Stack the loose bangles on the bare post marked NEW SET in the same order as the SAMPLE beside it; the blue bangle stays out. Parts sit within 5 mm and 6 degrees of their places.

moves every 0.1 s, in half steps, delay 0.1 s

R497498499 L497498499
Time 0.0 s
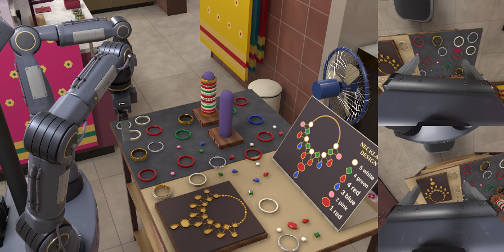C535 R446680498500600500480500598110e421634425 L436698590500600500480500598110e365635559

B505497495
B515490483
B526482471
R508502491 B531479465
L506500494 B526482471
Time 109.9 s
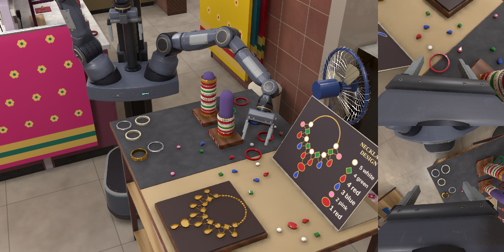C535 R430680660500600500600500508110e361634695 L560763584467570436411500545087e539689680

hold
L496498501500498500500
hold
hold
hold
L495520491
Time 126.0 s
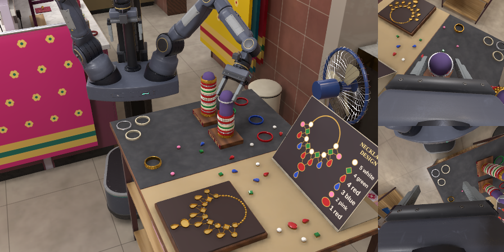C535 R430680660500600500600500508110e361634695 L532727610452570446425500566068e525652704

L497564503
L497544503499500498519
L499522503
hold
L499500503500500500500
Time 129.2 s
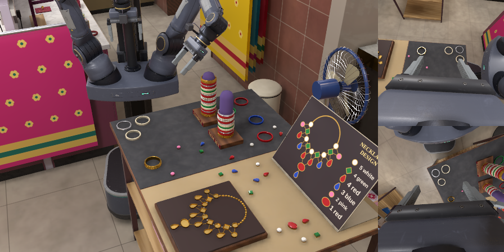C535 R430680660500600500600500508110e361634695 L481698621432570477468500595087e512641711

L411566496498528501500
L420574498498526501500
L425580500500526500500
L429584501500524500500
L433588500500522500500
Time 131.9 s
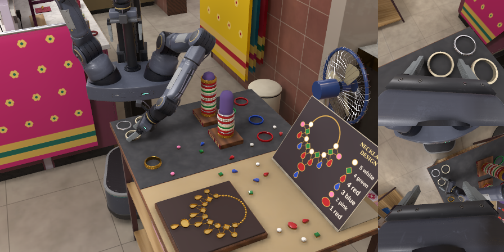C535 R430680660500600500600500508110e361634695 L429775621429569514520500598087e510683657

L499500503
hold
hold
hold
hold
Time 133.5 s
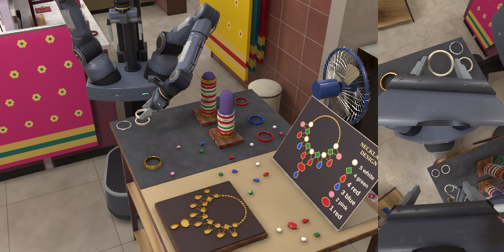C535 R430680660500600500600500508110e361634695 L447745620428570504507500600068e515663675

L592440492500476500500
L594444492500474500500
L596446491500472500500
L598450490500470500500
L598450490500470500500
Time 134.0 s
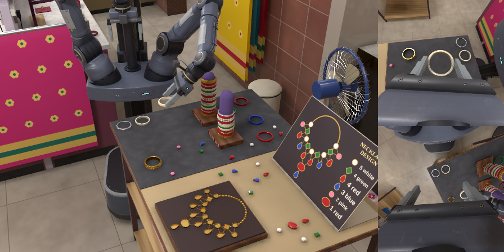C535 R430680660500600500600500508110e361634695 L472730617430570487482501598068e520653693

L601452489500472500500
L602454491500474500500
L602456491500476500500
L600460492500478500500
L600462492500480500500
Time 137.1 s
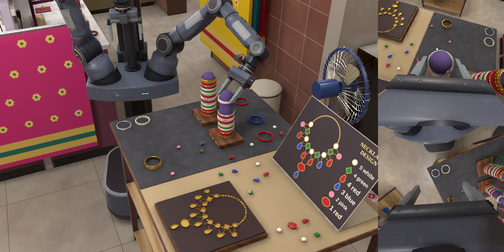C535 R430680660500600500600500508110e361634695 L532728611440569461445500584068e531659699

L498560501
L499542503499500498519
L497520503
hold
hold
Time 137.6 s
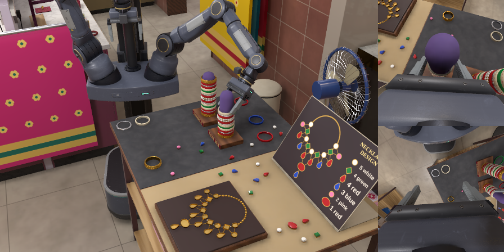C535 R430680660500600500600500508110e361634695 L532740611440570461445500584085e534664697

hold
L499498503
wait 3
L512482511
L527464521
L540452536
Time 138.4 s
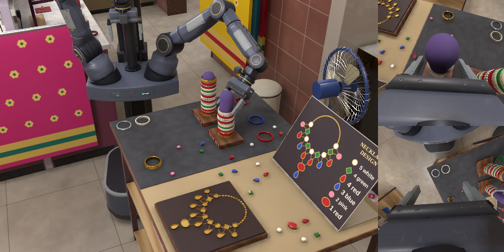C535 R430680660500600500600500508110e361634695 L533739612440570461445500584087e534664697

L545456551
L535486571503500497500e502484541
L523522587505500494500
L510542593504500492500
L505552597505500490500
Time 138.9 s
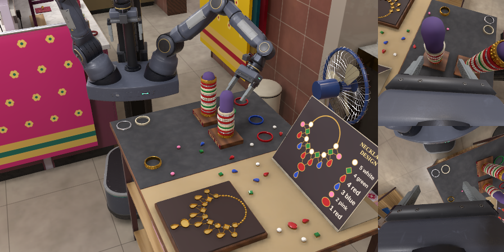C535 R430680660500600500600500508110e361634695 L543734627442572462445500584087e533659707

L503554596507500489500
L503552591509500489500
L504554593509500489500
L503554591507500489500
L502554579506500492500
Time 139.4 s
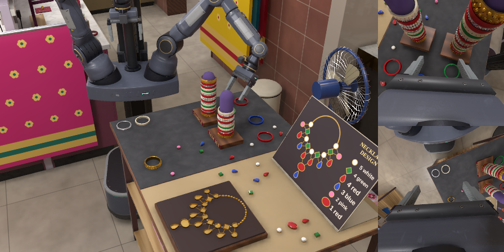C535 R430680660500600500600500508110e361634695 L545749653449579466445500583087e530653716

L497556566505500494500
L494550540
L491538518501500497500
L494520506
L497506503
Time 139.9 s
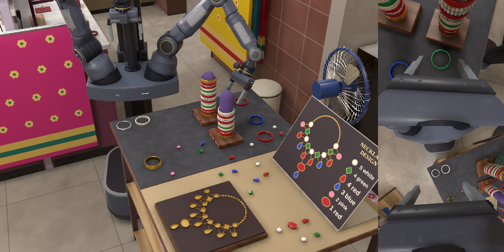C535 R430680660500600500600500508110e361634695 L544763666453582468445500583087e532655718

hold
L499498503
hold
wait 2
L489522493
L479544488502502499500
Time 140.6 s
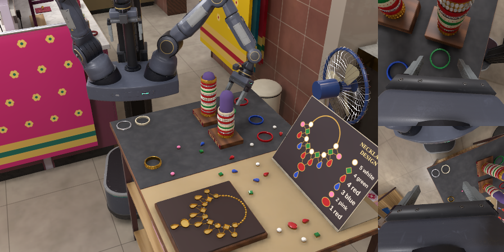C535 R430680660500600500600500508110e361634695 L544764667454583468444501583087e533655718

L479552488e526532490
L482548491500500500479
L491532497
L496512501
hold
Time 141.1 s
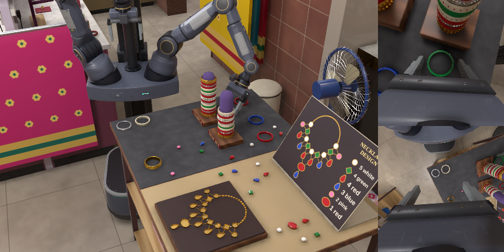C535 R430680660500600500600500508110e361634695 L540776664453583469445500584087e538662715

hold
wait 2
L498498501500500500496
hold
L498496501
L499492503
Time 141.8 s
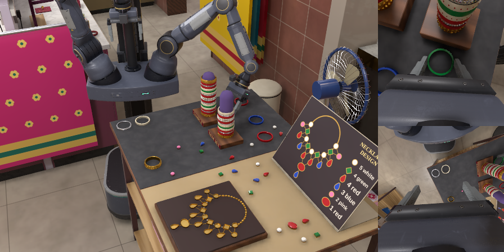C535 R430680660500600500600500508110e361634695 L540776664453583469445500584068e539663715

L499472503
L498450501
L500426494499496498500
L505410488500490500500
L510404478500488500500
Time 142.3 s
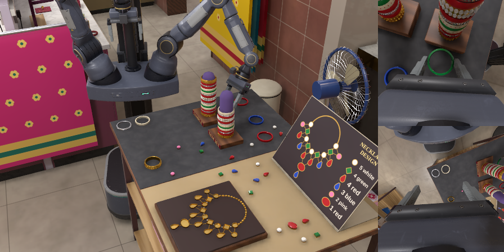C535 R430680660500600500600500508110e361634695 L541764663454583468443500582068e533656717

L516402470500484500500
L515404462500480500500
L515404455500476500500
L511406448498474501500
L508410445498472501500
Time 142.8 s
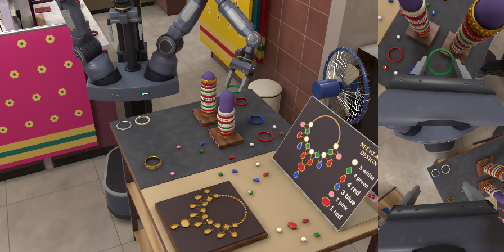C535 R430680660500600500600500508110e361634695 L545738653461583461429500570068e521645719

L504412440500470500500
L501414435500470500500
L492420427498470501500
L482430424498472501500
L469444422500476500500
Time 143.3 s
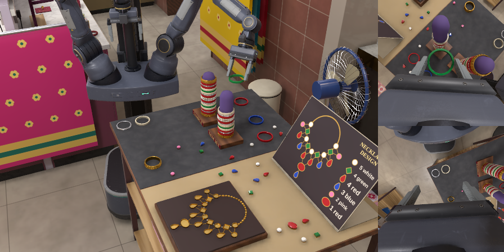C535 R430680660500600500600500508110e361634695 L545714632474583451411499546068e513641719

L458460421499480498500
L449480424499484498500
L449496432498488501500
L462508447498492501500e514512477
L478512463
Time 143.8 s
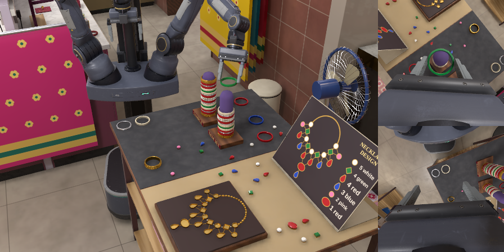C535 R430680660500600500600500508110e361634695 L534710614480583448406500535068e513641715

L490508482500498500500
L494500495
hold
hold
hold
hold
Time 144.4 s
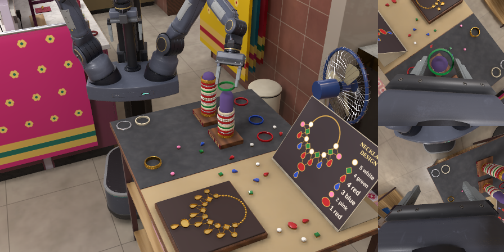C535 R430680660500600500600500508110e361634695 L532711610481583448406500533068e515643712

hold
L499516504
L502534508
L502544506
L499542504
L497546503
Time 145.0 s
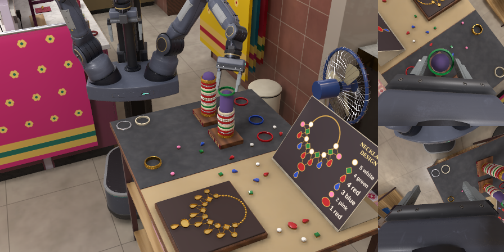C535 R430680660500600500600500508110e361634695 L533719611481583448406500533068e516644711

L499548503
L499556503
L499562503
L499552503
L499538503499500498519
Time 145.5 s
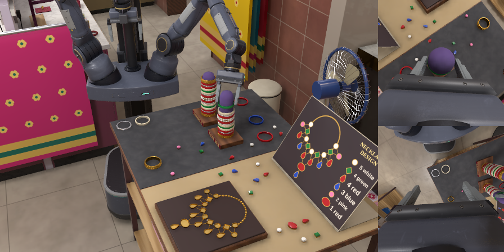C535 R430680660500600500600500508110e361634695 L533734611481583448406500533068e520647707

L498518501
hold
hold
hold
hold
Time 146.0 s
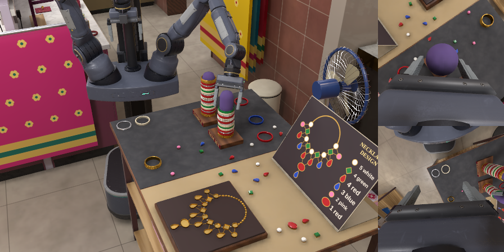C535 R430680660500600500600500508110e361634695 L533738611482583447406500533087e522649706

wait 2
L503478516
L507456529
L506434540498502501500
L501422544501506502500
L481414539500512500500
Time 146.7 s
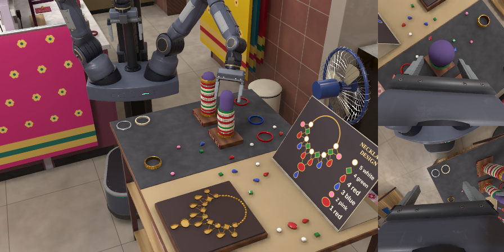C535 R430680660500600500600500508110e361634695 L534730616481583447406500534087e518645712

L455416529500516500500
L426430519500522500500
L407444512500526500500
L396462509500528500500
L394478510501532502500
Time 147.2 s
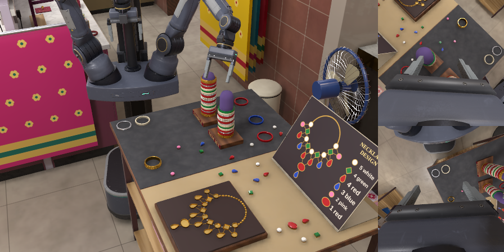C535 R430680660500600500600500508110e361634695 L520710623473583451413500549087e508638721

L395492512501536502500
L400502515500536500500
L409512516500536500500
L414518519500538500500
L419526521500538500500
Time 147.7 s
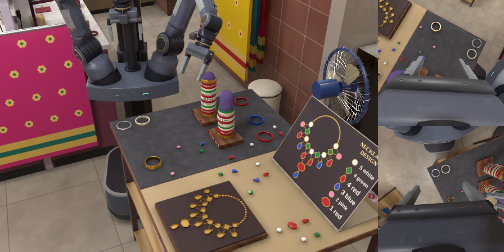C535 R430680660500600500600500508110e361634695 L494709626459583462432500574087e506637722

L424530524500536500500
L430534524501536502500e520512477
L431540526501538502500e524514469
L437544528500536500500e521514466
L436548530500536500500
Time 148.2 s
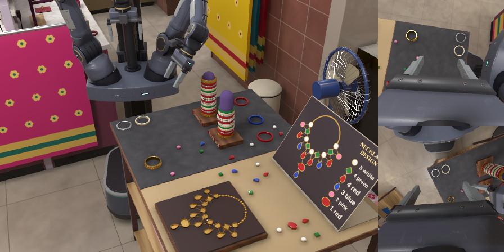C535 R430680660500600500600500508110e361634695 L474718632448583479462500592087e510639716

L435558533500538500500
L435566535500536500500
L438572536498534501500
L440578537498532501500
L445584538500528500500
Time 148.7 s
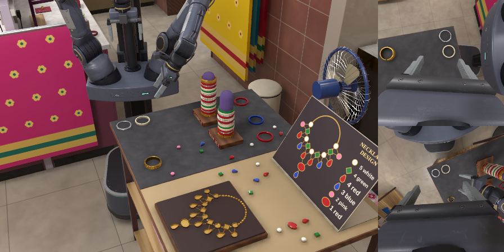C535 R430680660500600500600500508110e361634695 L457735640444583497495500600087e515645704

L450586534500524500500
L456580528500518500500
L463574522500516500500e504546432
L474562517500512500500e501542443
L482544510500508500500e498530461
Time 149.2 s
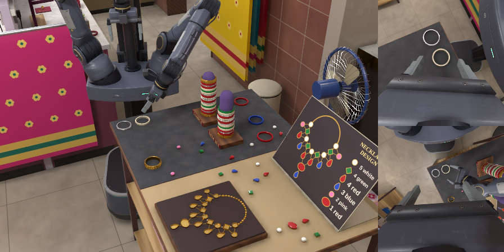C535 R430680660500600500600500508110e361634695 L444757648444583510517500599087e517656684

L491520505e498514480
L497506503
hold
hold
L498498501
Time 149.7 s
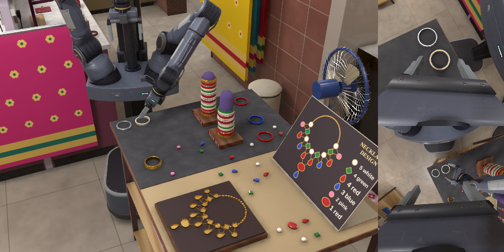C535 R430680660500600500600500508110e361634695 L442764649445583512520500598087e517660679

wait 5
L501500502
hold
hold
hold
L490522503
L482546503499500498500
L482554503
L486548502497500499479
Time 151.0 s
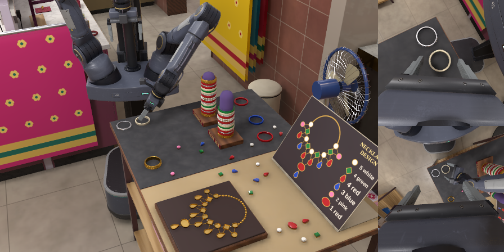C535 R430680660500600500600500508110e361634695 L440769650445583512520500598087e516663674

L492530502
L497514503
L499504503500500500500
hold
hold
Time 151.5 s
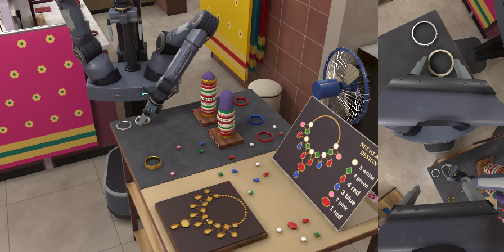C535 R430680660500600500600500508110e361634695 L438776650445583511520500598068e514668669

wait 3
L498498501
L498492501
L501470502
L503448501500498500500
L511426496500494500500
L524412490500490500500e516448571
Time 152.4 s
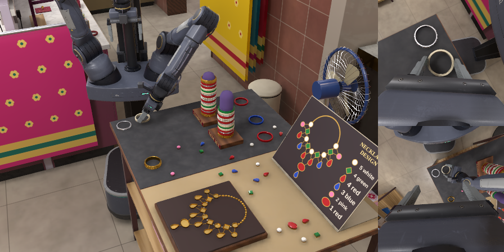C535 R430680660500600500600500508110e361634695 L438770650445583511520500598068e514664673

L543412484500488500500e521454579
L560416477500484500500
L571424472500482500500
L578430467500478500500
L582436466500474500500
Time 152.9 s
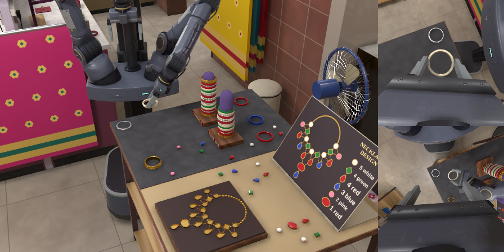C535 R430680660500600500600500508110e361634695 L451748644445583503507500600068e518650694

L584440466501472502500
L589442464500468500500
L589448464500468500500
L589450464500466500500
L589450464500466500500
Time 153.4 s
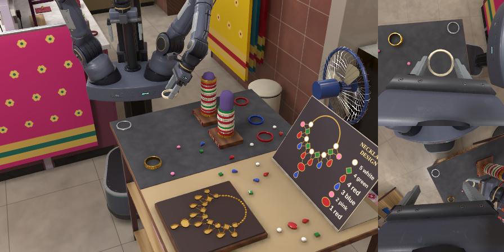C535 R430680660500600500600500508110e361634695 L475732634446583488479500598068e516644709

L593452463500466500500
L591456463500468500500
L595456462500470500500
L597458461499474498500e518512492
L593464463499478498500
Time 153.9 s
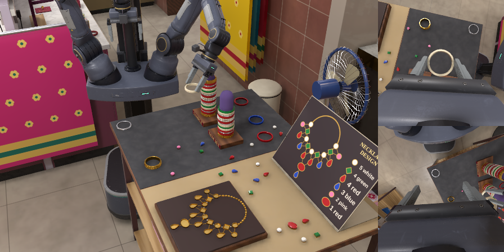C535 R430680660500600500600500508110e361634695 L501719624451583472450500587068e515643712

L595464462500480500500
L589472464500484500500
L582480466499488498500
L563492474500492500500
L545498482500494500500
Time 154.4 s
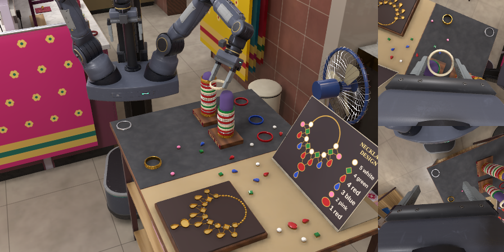C535 R430680660500600500600500508110e361634695 L526711614457583465437500577068e522649706

L523502493
hold
hold
hold
hold
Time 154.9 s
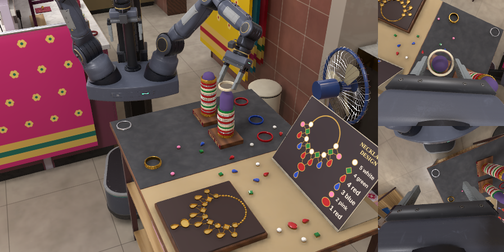C535 R430680660500600500600500508110e361634695 L532712611458583464435500576068e524652703

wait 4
L496496501
hold
hold
hold
L497514503
L499532504498500501500
L499542504
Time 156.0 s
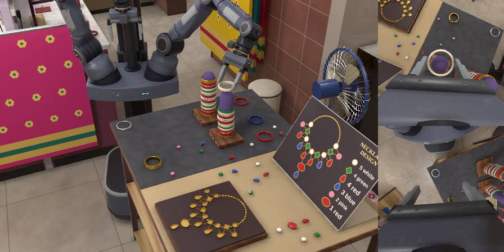C535 R430680660500600500600500508110e361634695 L532712611458583464435500576068e524652703

L499542503
L496542501
L496542501
L499548503
L499556503e517520495
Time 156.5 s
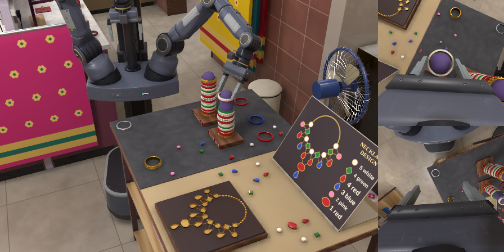C535 R430680660500600500600500508110e361634695 L532724611457583463435500576068e527654702

L499548503
L499532503500500500519
L499516503
hold
hold
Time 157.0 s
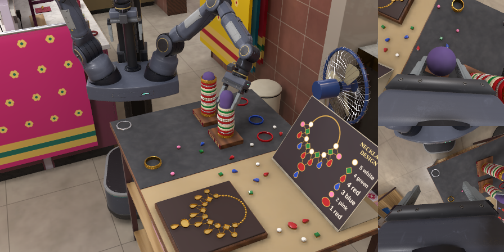C535 R430680660500600500600500508110e361634695 L532736611457583463435500576068e530658700

hold
hold
hold
hold
L505478509
L518460517
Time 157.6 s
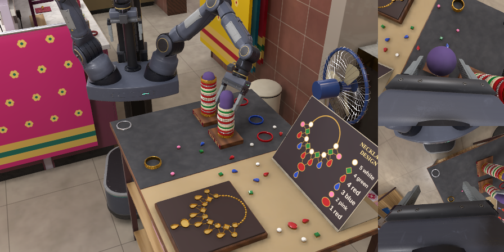C535 R430680660500600500600500508110e361634695 L532736611457583463435500576087e530658700

L532446528499498498500
L543446531501498497500
L562482523503498497500
L577530512505496494500
L578560503508494491500
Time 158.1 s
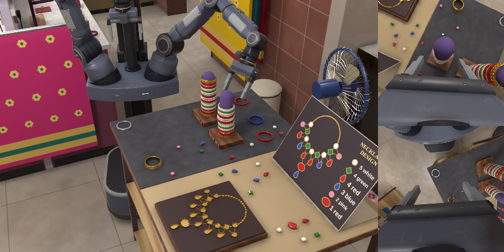C535 R430680660500600500600500508110e361634695 L543726617459584463434501575087e529656704

L575564500509492489500
L575568498511492488500
L575568498513492488500
L572568496511492488500e527562464
L573570498509490489500
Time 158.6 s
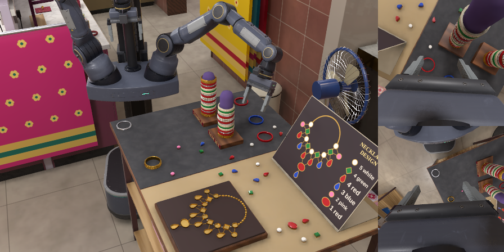C535 R430680660500600500600500508110e361634695 L564743616469590469429500571087e536669694

L562568497508492491500
L544564495506496492500
L523552493503498495500
L508538493501498497500
L501518497
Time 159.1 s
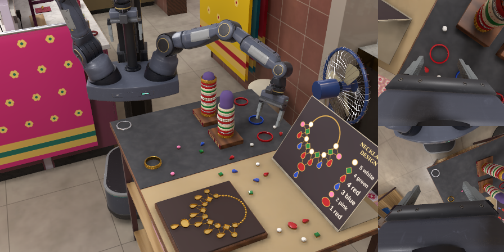C535 R430680660500600500600500508110e361634695 L578761615477594474426500567087e541685686

L498504501
hold
hold
hold
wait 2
L491520492
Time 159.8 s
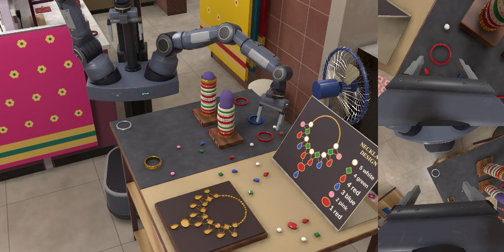C535 R430680660500600500600500508110e361634695 L579764614477594474425500566087e541687685

L484544484
L483554484
L488546489500500500479
L492528496
L496510499
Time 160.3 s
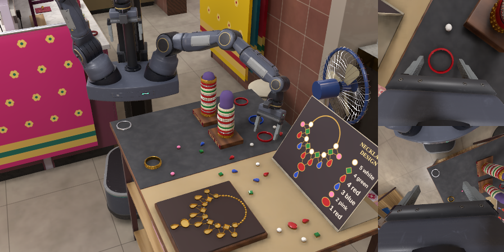C535 R430680660500600500600500508110e361634695 L576776611477594475425500566087e542693682

hold
hold
L499498503
hold
hold
L498498501499500498494
